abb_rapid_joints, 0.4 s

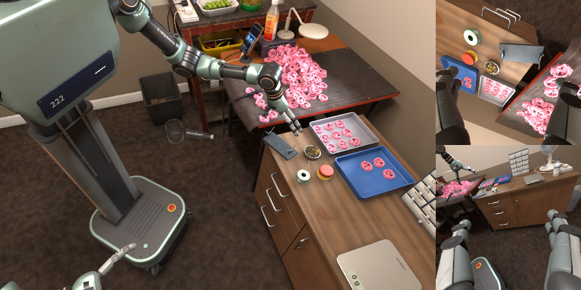R joints -26 39 94 124 -47 -1, 411 -267 864, 58 76 -31, 73 -65 -21, 126, tips 0 -75 146, 12 74 147, -12 74 147. L joints 15 28 84 21 -81 -28, 561 450 853, 31 14 -94, -87 45 -22, 126, tips 0 88 137, 12 -87 139, -12 -87 139. Torso joints 764. Camera 671 -288 1605, -30 54 -79, 88 47 -1
T_ROB_R: MoveAbsJ [-25.6,39.2,94.4,124.1,-46.6,-1.2], vmax, fine, tool0;
T_ROB_R: g_MoveTo 126.1;
T_ROB_R: Set_thumb [0.0,-74.9,145.6];
T_ROB_R: Set_index [11.5,73.6,146.7];
T_ROB_R: Set_middle [-11.5,73.6,146.7];
T_ROB_L: MoveAbsJ [14.7,28.2,84.2,20.5,-80.7,-28.4], vmax, fine, tool0;
T_ROB_L: g_MoveTo 126.1;
T_ROB_L: Set_thumb [0.0,87.6,137.5];
T_ROB_L: Set_index [11.5,-86.7,138.7];
T_ROB_L: Set_middle [-11.5,-86.7,138.7];
Set_torso [764.2];

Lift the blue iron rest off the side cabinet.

T_ROB_R: MoveAbsJ [-26.1,40.2,95.6,124.6,-45.8,-0.7], vmax, fine, tool0;
T_ROB_L: MoveAbsJ [14.7,28.4,85.0,20.7,-81.4,-28.2], vmax, fine, tool0;
T_ROB_L: Set_index [11.5,-87.1,138.6];
T_ROB_L: Set_middle [-11.5,-87.1,138.6];
Set_torso [722.0];
